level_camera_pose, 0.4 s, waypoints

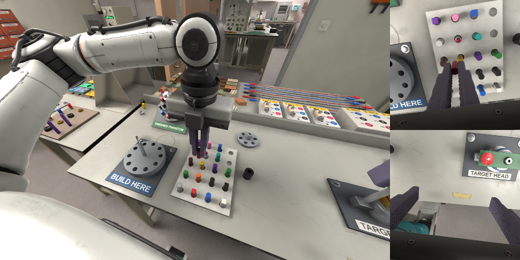R 340 180 68, 0 100 0, 93 0 -36, 128. L 11 292 227, 1 100 1, 95 -1 -32, 12. Base. Head 21 43. Camera 383, 0 68 73, 100 0 0
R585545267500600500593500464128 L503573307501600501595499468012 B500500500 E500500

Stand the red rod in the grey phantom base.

L465576303500600500595500468007
